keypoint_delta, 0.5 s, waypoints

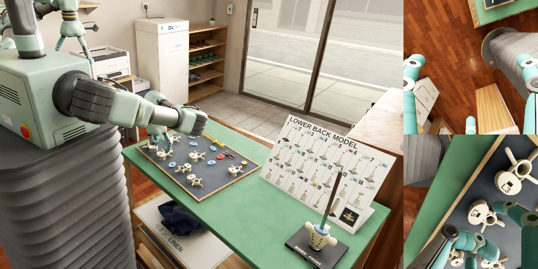R -182 709 1108, 0 100 0, 70 0 71, 63, tips 0 28 102, 39 22 147, -39 23 147. L -512 324 1199, 0 100 0, 82 0 -57, 142, tips 0 82 147, 71 -41 147, -71 -41 147. Base. Camera 778, 2 49 87, 100 -3 0

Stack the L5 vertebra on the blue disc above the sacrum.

R501539499504501503497501497t500500499i500500500m501499500 L500500500500500500500500500 B500500500
